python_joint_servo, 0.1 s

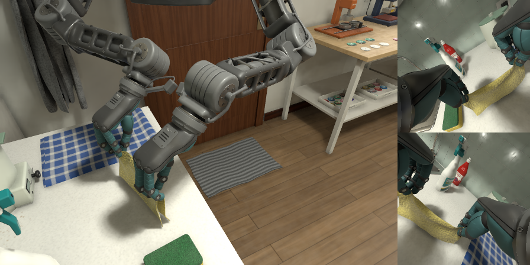R joints 63 -1 -86 74 19 -97 102, 570 67 1012, 12 -7 -99, 87 -47 14, 0, tips 16 36 125, 22 49 125, 4 47 125, -13 47 122. L joints 34 33 -33 85 53 -55 -12, 647 202 1018, 12 -8 -99, -82 56 -15, 0, tips 15 -41 123, 21 -55 125, 4 -54 124, -13 -50 122. Torso joints 501. Base. Camera 937 403 1407, -75 -27 -61, -31 95 -4
right.servo_j([1.092, -0.013, -1.501, 1.289, 0.324, -1.688, 1.773])
right.gripper.move(0.000)
right.move_thumb(0.016, 0.036, 0.125)
right.move_index(0.022, 0.049, 0.125)
right.move_middle(0.004, 0.047, 0.125)
right.move_ring(-0.013, 0.047, 0.122)
left.servo_j([0.595, 0.583, -0.569, 1.492, 0.923, -0.964, -0.213])
left.gripper.move(0.000)
left.move_thumb(0.015, -0.041, 0.123)
left.move_index(0.021, -0.055, 0.125)
left.move_middle(0.004, -0.054, 0.124)
left.move_ring(-0.013, -0.050, 0.122)
torso.move(0.501)
base.move(0.000, 0.000, 0.000)

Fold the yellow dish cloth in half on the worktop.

right.servo_j([1.127, 0.012, -1.484, 1.276, 0.313, -1.666, 1.735])
right.move_thumb(0.016, 0.053, 0.120)
right.move_index(0.021, 0.041, 0.122)
right.move_middle(0.005, 0.044, 0.124)
left.servo_j([0.663, 0.524, -0.578, 1.417, 0.917, -0.948, -0.234])
left.move_thumb(0.016, -0.049, 0.120)
left.move_index(0.021, -0.049, 0.123)
